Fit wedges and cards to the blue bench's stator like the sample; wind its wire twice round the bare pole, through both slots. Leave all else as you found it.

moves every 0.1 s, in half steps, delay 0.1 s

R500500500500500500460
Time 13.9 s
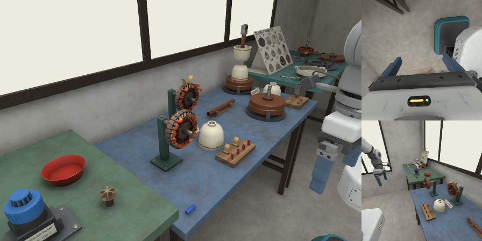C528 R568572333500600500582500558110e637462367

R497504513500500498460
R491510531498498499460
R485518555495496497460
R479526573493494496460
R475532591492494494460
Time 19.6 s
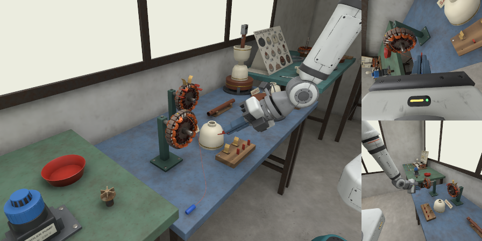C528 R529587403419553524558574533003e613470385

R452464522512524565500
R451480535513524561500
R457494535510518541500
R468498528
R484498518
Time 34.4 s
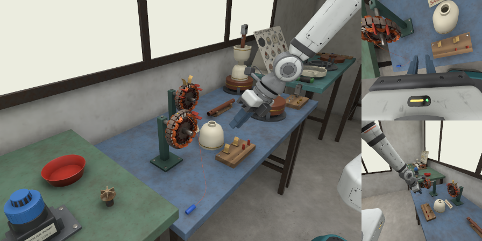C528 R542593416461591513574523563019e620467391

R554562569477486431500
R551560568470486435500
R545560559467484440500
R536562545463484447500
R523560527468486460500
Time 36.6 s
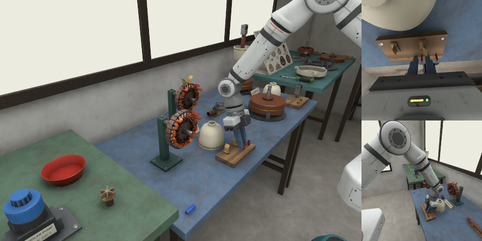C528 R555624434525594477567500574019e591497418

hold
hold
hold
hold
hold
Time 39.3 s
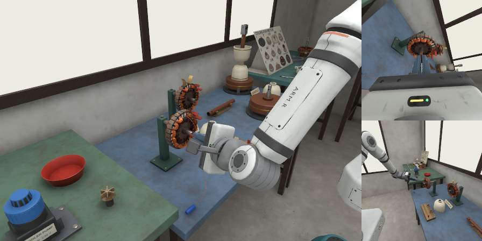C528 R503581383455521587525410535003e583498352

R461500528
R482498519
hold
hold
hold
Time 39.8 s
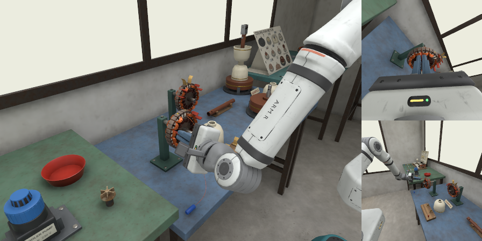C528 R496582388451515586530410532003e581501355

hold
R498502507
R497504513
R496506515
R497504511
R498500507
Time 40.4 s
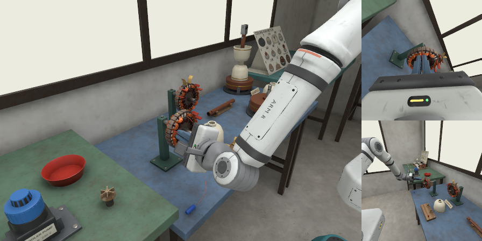C528 R495583390451515586529410532003e580501356

R497500505
R497500505
R493500506
R492498508
R488498511
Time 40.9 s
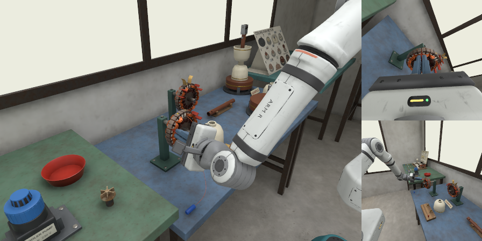C528 R494582391452515586529410532003e579502357

R486500512
R485500514
R485500514
R487500513
R488500511
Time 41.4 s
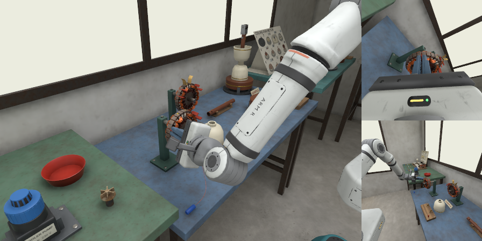C528 R491582394452515586529410532003e578503358

R487500513
hold
hold
R494500508
R500500500
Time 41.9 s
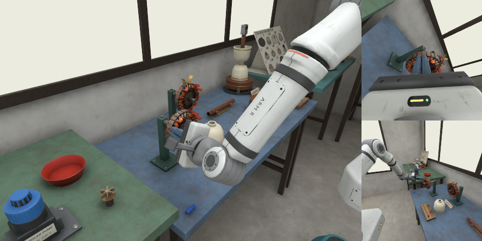C528 R491582394452515587529410532003e578503358

R502500500
hold
hold
R502500500500500500516
hold
hold
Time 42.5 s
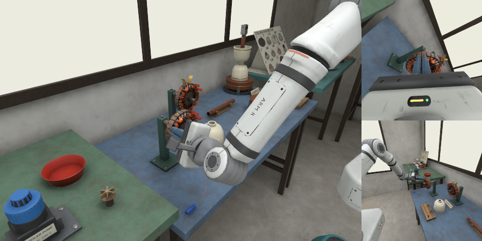C528 R491583394451514586529410532006e578503358

hold
hold
hold
R507498494
R520498481500500498500
R540500468496504491500
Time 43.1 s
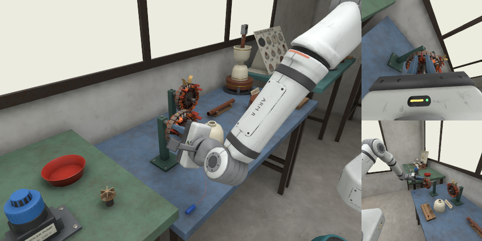C528 R492582393451515586529410532019e579502357

R558502459489508480500
R577506471482516467500
R597510499476524459500
R607518534469534456500
R606522563463540458500
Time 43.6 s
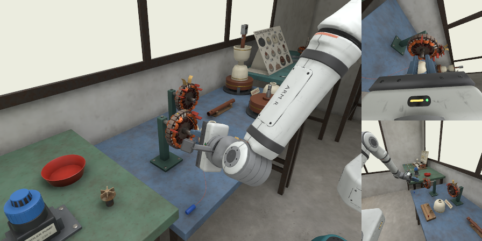C528 R510584388468536588512410541019e588492357

R598526575458544461500
R592528581453546466500
R585532580450546473500
R581536581447546478500
R578538582447546484500
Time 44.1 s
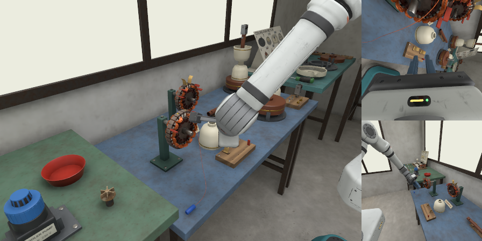C528 R533591407513570570509429570019e592484374

R572540583446546490500
R567540582446548497500
R565540581447548501500
R563540579448548506500
R562540578451548512500
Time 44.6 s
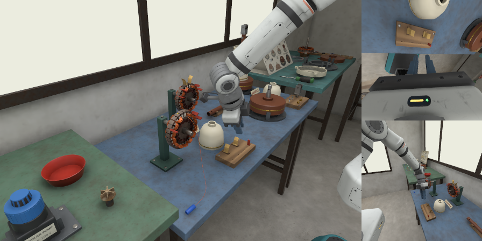C528 R551601427536591521538465586019e595485399

R556542569458544514500
R544548553464538515500
R526550533474526510500
R512546514483516506500
R503532503491508504500
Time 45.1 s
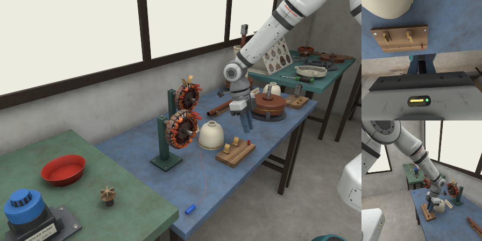C528 R561613441527594480566497575019e599490419

R500516498
hold
hold
hold
hold
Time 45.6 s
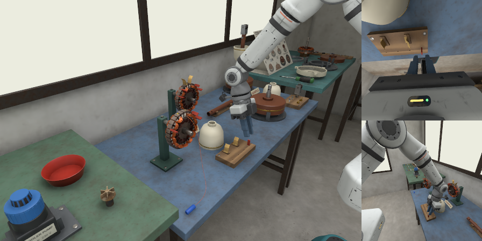C528 R561616441525594477567500574019e598491420

R500518502
R500536502
R500542502500500498500
R500532500
R500520500
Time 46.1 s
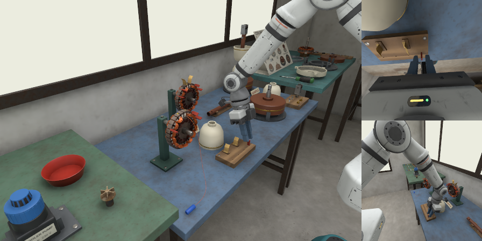C528 R561623441526594477567500574019e595495422

R500510500
hold
hold
R500500500500500500482
hold
hold
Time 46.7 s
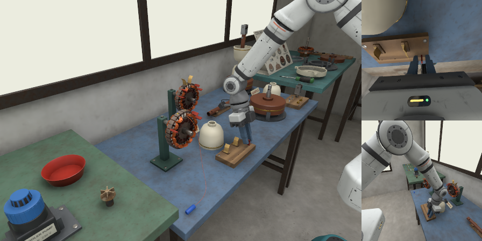C528 R561624441526594477567500574012e594496422

hold
hold
hold
R502480500
R500458498503498503500
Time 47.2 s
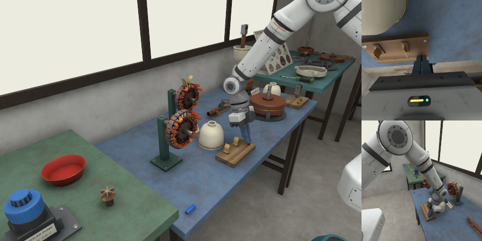C528 R561623441526594477567500574003e595496422

R497436495512498514500
R491424488521496528500
R475418467531490542500
R460418446537482551500
R443428427538478557500
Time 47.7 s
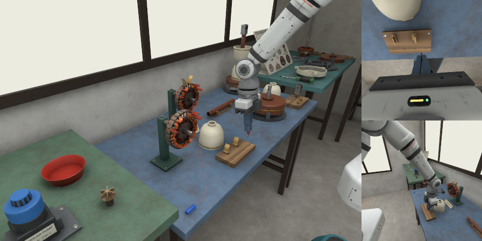C528 R557605435501600497562502579003e609477407

R437434419533474560500
R432438414530474563500
R429438410526474564500
R425440411525474562500
R423442414529474559500
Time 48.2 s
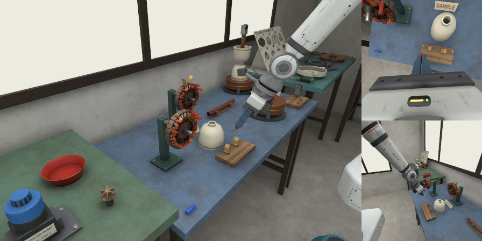C528 R540590414449584516540507591003e624466389

R424450418537480549500
R429460427544486537500
R429468435550492527500
R423472436561498520500
R419476437569508512500
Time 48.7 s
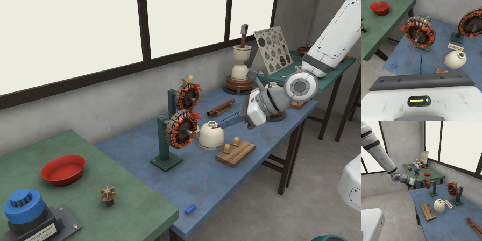C528 R522580396424554535530481594003e615469377

R417480446571520503500
R419484464563532497500
R426488491552542494500
R438494515537542493500
R455498527521528495500
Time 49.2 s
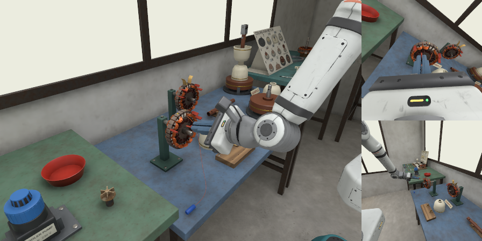C528 R503576389440529575550440563003e593486360

R471498526508512498500
R487498513
hold
hold
hold
hold
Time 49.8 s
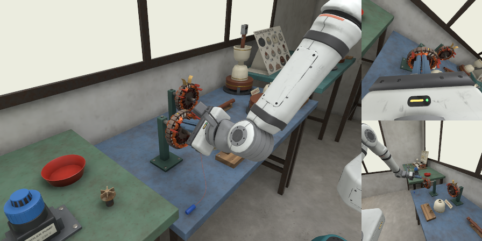C528 R499576392445527579552437558003e589489361

R501502504499500502500
R501506506497502503500
R498506507497502503500
R495502505
R492500508
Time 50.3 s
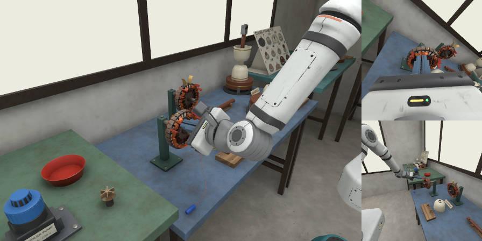C528 R499577393445527579554439558003e588490361

R488498511
R484500512
R485500514
R487500513
R487498513
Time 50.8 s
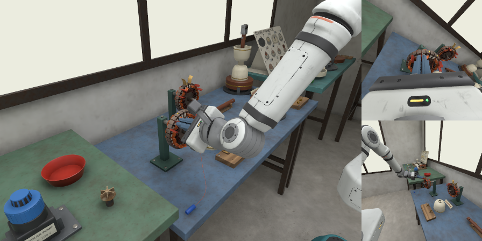C528 R495577396445527579554439559003e587491363

R490498511
R492500508
R494500508
hold
hold
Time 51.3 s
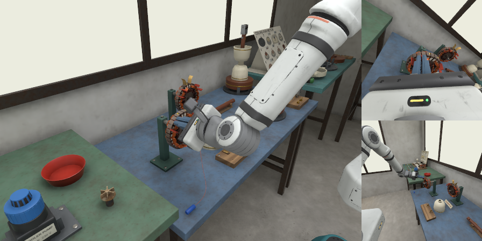C528 R494577397445528579554439559003e586491364

R499500504
R502500500
R504500499
hold
hold
hold
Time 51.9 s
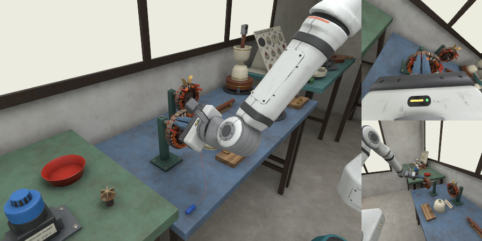C528 R494577397445527579554440559003e587491363

R497500505
R492500508
R490500511
R489500513
hold
R491500513
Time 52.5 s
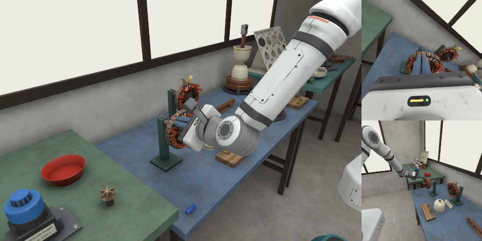C528 R494577397445528579554439559003e586491364

hold
hold
R498500507
R502500501
R504500499
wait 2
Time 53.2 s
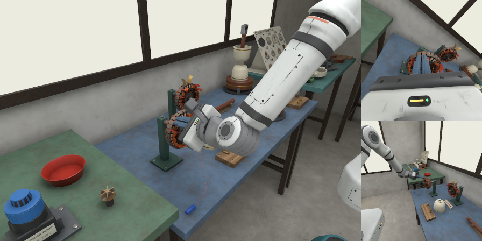C528 R494577397444527579554440559003e587491364

R504500499500500500516
hold
hold
hold
R500500500
hold
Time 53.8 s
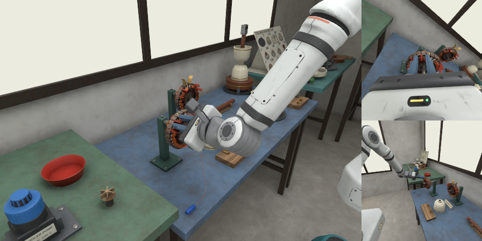C528 R494577397444527579554440559019e587491364

R507500494500500500515
R520500481500496498500
R538498468495480495500
R552500459487456491500
R568504467480438484500
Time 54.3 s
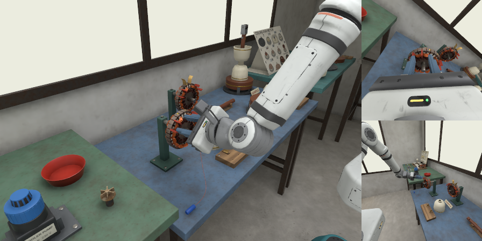C528 R501577391435531569543440567034e593484364

R583512484472434478500
R590524507468442471500
R588532532469454464500
R580538550472462460500
R567544562480470453500
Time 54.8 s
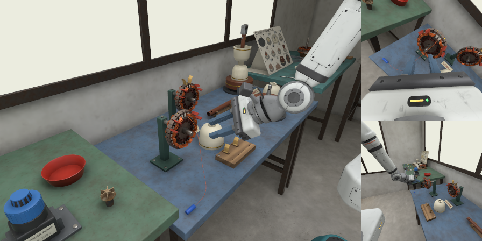C528 R521583395425561524493456590034e615469379

R555548567492476450500
R546552569499478447500
R540560581506476439500
R537566592508472432500
R533568595508468430500
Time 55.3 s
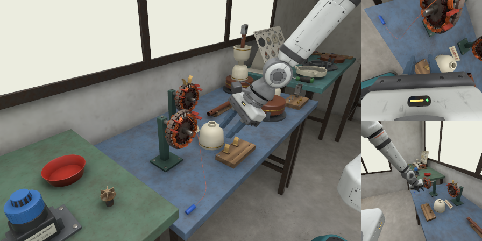C528 R533597413459591511456470584034e613471391

R529568588504468433500
R523568570501468438500
R516566548499472447500
R508556525499480463500
R506540507501488479500
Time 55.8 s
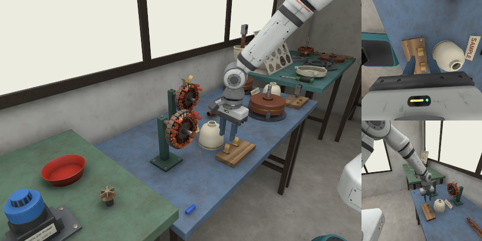C528 R538613429504600508428497569034e595486403

R502520500500494492500
hold
hold
hold
R500500498
hold
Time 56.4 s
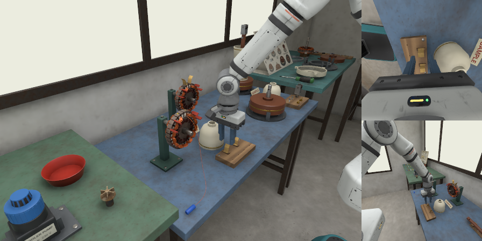C528 R538616429507599508426500567034e593488403

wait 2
R501520498
R501538496
R501548496
R500540498
R500524500
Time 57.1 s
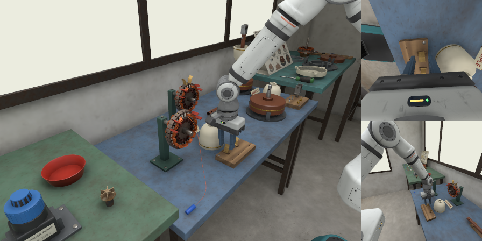C528 R538622429507599508426500567034e589492404

R500510500
hold
R502500500500500500496
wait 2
R500498500
hold
